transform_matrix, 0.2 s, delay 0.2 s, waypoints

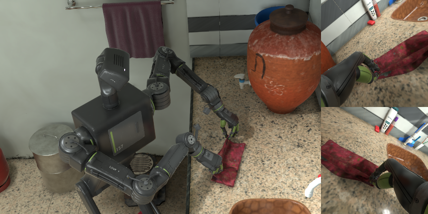R 305 278 913, -8 14 -99, 88 48 -1, 0, tips 15 39 125, 23 47 124, 7 52 126, -10 43 56, -22 42 51. L 205 477 914, 7 -15 -99, -88 -47 1, 0, tips 15 -38 124, 24 -51 126, 7 -53 125, -10 -41 65, -21 -39 59. Camera 1301 -689 2413, -63 46 -63, 65 76 -10
right matrix: -0.475 0.876 -0.083 0.305 0.865 0.482 0.139 0.278 0.162 -0.006 -0.987 0.913; gripper: 0.000; thumb: 0.015 0.039 0.125; index: 0.023 0.047 0.124; middle: 0.007 0.052 0.126; ring: -0.010 0.043 0.056; little: -0.022 0.042 0.051
left matrix: 0.464 -0.883 0.069 0.205 -0.870 -0.469 -0.150 0.477 0.165 0.010 -0.986 0.914; gripper: 0.000; thumb: 0.015 -0.038 0.124; index: 0.024 -0.051 0.126; middle: 0.007 -0.053 0.125; ring: -0.010 -0.041 0.065; little: -0.021 -0.039 0.059

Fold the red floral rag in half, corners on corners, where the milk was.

right matrix: -0.476 0.875 -0.088 0.311 0.863 0.484 0.146 0.279 0.170 -0.006 -0.985 0.897; thumb: 0.016 0.053 0.120; index: 0.021 0.041 0.123; middle: 0.006 0.044 0.122; ring: -0.011 0.044 0.055; little: -0.021 0.042 0.051
left matrix: 0.457 -0.886 0.076 0.208 -0.872 -0.464 -0.156 0.478 0.173 0.005 -0.985 0.898; thumb: 0.015 -0.039 0.124; index: 0.024 -0.051 0.125; middle: 0.007 -0.054 0.125; ring: -0.010 -0.041 0.064; little: -0.021 -0.039 0.058
